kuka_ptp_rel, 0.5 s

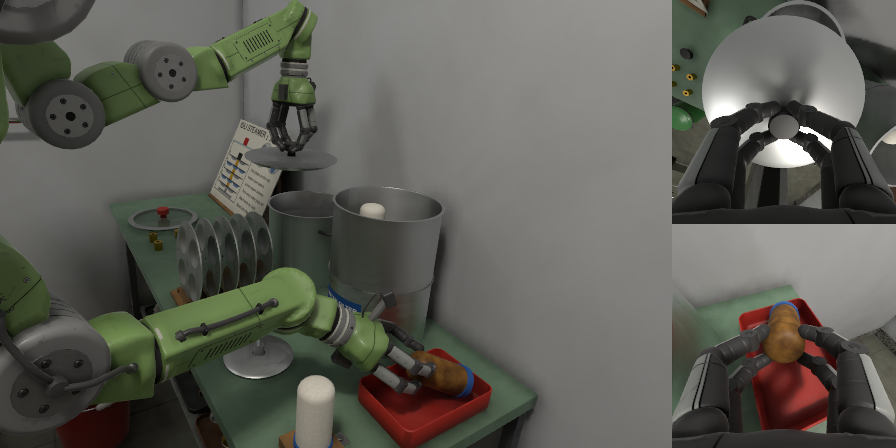R joints -16 -27 35 76 120 50 -44, 555 -194 854, 79 -29 -53, -35 -94 0, 29, tips 20 -22 145, 18 23 145, -18 23 146, -18 -23 146. L joints 10 18 81 16 115 154 -136, 578 289 1112, 0 0 -100, 50 -87 0, 6, tips 19 10 145, 18 -12 145, -18 -12 145, -18 13 145. Torso joints 780. Base. Camera 96 -605 1319, 53 77 -36, 83 -55 6

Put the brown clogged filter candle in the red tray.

R: PTP_REL {A1 -0.02, A2 0.08, A3 -0.10, A4 -0.11, A5 -0.09, A6 -0.09, A7 0.18}
R: GRIP(33.9)
R: SET_thumb({thumb_x 1.5, thumb_y -26.0, thumb_z 10.1})
R: SET_index({index_x 0.0, index_y 37.0, index_z 16.5})
R: SET_middle({middle_x 0.0, middle_y 37.2, middle_z 17.2})
R: SET_ring({ring_x 0.0, ring_y -37.1, ring_z 17.3})
L: GRIP(0.0)
